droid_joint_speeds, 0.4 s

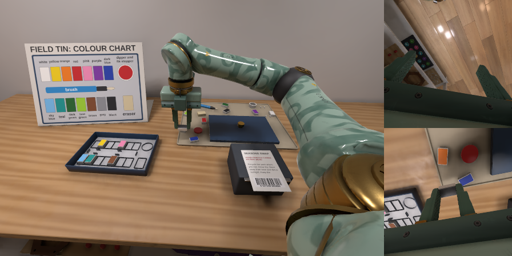R joints 110 64 -77 106 -132 128 46, 525 -337 69, 1 1 -100, -75 -66 -1, 29. L joints 149 82 -102 144 163 -128 110, 338 308 105, -2 0 -100, 0 100 0, 110. Torso joints 146. Base. Head -46 37. Camera 221 -63 368, 55 -57 -61, -72 -69 0

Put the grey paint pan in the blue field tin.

[0.09, -0.25, -0.12, -0.05, 0.09, -0.09, -0.48, 1.00, 0.00, 0.00, 0.00, 0.00, 0.00, 0.00, 0.00, 0.00, 0.000, 0.000, 0.000, 0.000, 0.00, 0.00]
